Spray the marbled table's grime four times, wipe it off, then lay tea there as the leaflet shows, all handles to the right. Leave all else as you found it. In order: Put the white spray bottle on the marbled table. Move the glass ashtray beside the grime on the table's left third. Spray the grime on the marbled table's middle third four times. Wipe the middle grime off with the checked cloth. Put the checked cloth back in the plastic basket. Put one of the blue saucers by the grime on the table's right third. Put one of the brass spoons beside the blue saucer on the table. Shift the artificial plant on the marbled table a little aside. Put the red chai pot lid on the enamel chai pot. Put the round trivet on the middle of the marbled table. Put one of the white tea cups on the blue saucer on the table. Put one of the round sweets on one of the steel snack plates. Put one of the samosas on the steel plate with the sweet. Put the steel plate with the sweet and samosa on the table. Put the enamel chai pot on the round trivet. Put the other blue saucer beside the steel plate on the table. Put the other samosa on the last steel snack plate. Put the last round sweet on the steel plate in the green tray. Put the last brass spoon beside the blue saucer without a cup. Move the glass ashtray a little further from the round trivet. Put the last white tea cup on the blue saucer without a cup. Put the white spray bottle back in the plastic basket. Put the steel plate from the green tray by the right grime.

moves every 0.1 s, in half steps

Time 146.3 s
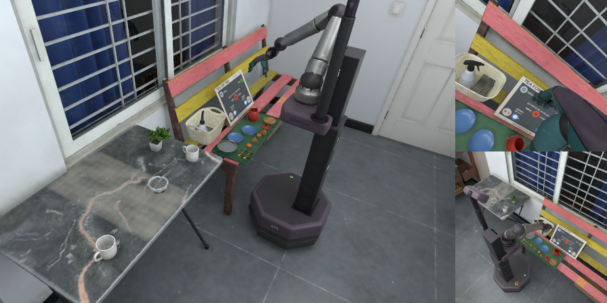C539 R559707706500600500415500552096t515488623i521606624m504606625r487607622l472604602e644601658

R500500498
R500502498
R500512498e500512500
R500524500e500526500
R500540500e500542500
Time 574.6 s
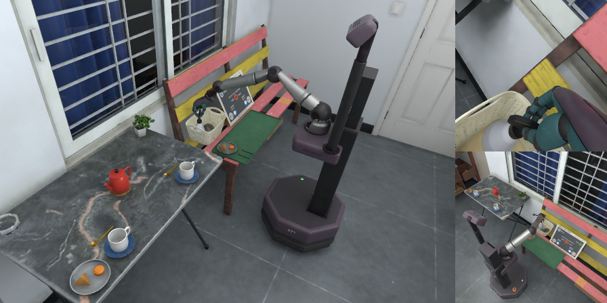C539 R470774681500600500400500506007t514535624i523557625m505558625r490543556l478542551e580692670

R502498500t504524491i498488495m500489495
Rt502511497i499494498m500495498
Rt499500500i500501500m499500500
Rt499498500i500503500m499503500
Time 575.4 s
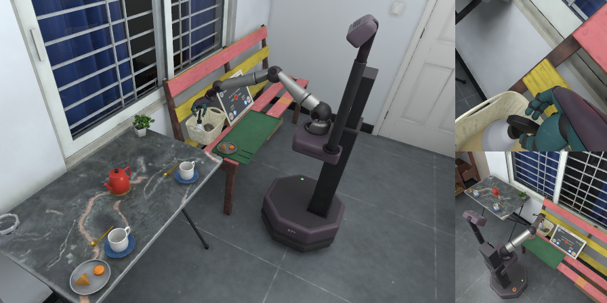C539 R470774681500600500400500506030t514524624i523569625m505570625r490542558l478541552e580692670

Rt501497500r500497504l500499503
Ri501501500r500498504l500500502
R502498498
R502478498
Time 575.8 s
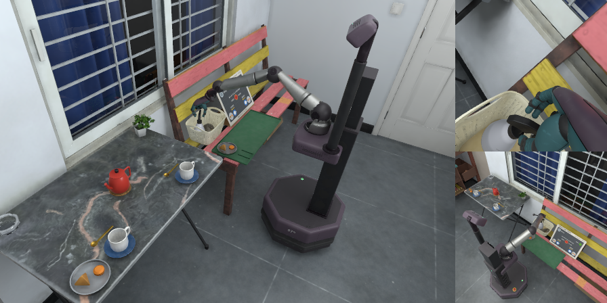C539 R470774681500600500400500506037t515521624i524573625m506573625r490539563l478540556e580692670

R502452498r500500502l500500502
R504418499500508500500
R507394495500520500500r500501501
R526406483500532500500r500501501l501499502
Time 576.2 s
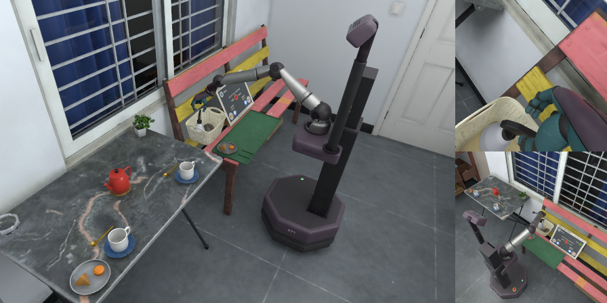C539 R471762681500600500401500512037t515521624i524573625m506573625r490540565l478540558e582685669

R552438468500542500500
R577476455500546500500
R595502447500550500500e522382400
R607518443500552500500e514394380
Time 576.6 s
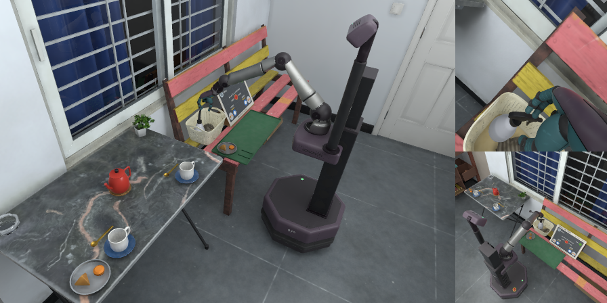C539 R482758673500600500407500536037t515521624i524573625m506573625r490540566l479539559e585666657

R612526438500552500500
R612534438500552500500
R609538440500552500500
R602548446498554500500
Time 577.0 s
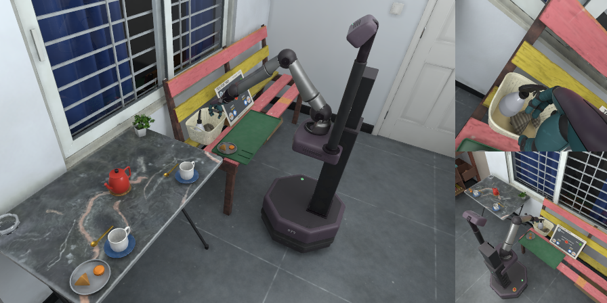C539 R497764665500600500418500557037t515521624i524573625m506573625r490540566l479539559e585653634

R593554451498554500500
R581566456500554500500
R570574460500552500500
R560584468502552500500
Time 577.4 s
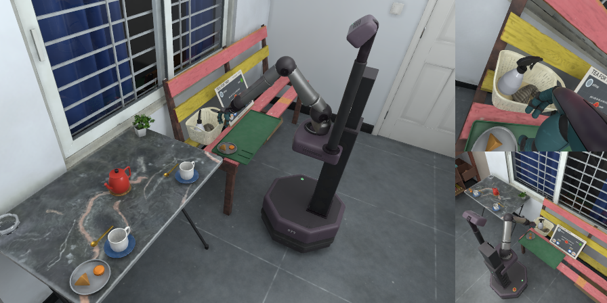C539 R510773657500600499438500578037t515521624i524573625m506573625r490540566l479539559e581654611

R551592474502552500500
R539602480502552500500
R530610484502550500500e440590448
R519606490500546500500e443588469
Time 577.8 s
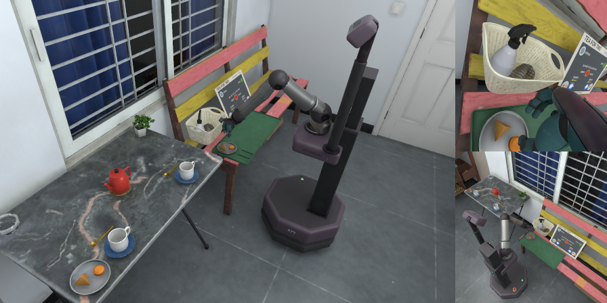C539 R517789653499600500462500593037t515521624i524573625m506573625r490540566l479539559e572666597

R513592495500538500500
R507566497500526500500
hold
R502516498500506500500
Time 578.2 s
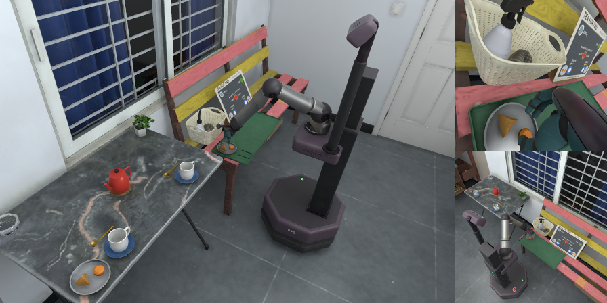C539 R518801653499600500479500598037t515521624i524573625m506573625r490540566l479539559e566676595

hold
hold
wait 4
R500498502
hold
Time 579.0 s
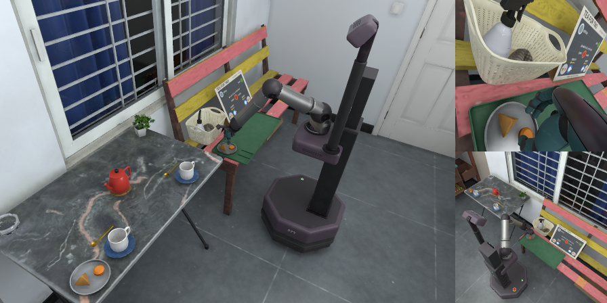C539 R518802653499600500479500598037t515521624i524573625m506573625r490540566l479539559e565677595

hold
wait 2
Rt500497501i500505500m500502500
Rt500481501i500522498m500514500r499500506l500500502
Rt499463496i499538493m500530497r498513533l500502521
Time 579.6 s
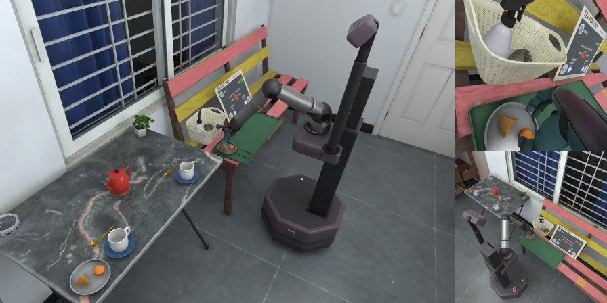C539 R518802653499600500479500598040t515519625i524576625m506574625r490540566l479539560e565677595

Rt500452486i497545486m499545489r495552548l496527543
Rt499461482i497536483m498540486r497583534l490567536
Rr499579506l489582504
Rt501492493i499509494m499514492r501546489l492559485
